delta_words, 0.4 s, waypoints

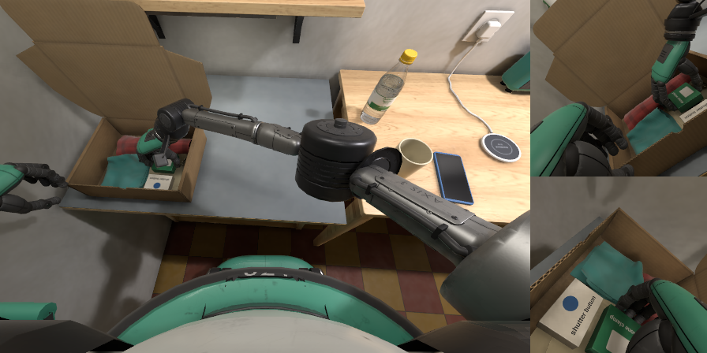R -297 509 304, -4 100 0, -100 -4 6, 55, tips 15 11 124, 21 81 126, 3 80 125, -12 81 122, -28 77 109. L -437 388 163, 1 96 26, -7 26 -96, 19, tips 15 -30 124, 21 -64 125, 4 -64 125, -13 -64 122, -28 -66 109. Base. Head 0 55. Camera 545, 0 89 46, 100 0 0

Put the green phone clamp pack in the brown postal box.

R down 6 close 15t501515499i500492499m501495499r500498500l500500500 L right 0 open 1t500500500i500500500m500500500r500501500l500500500
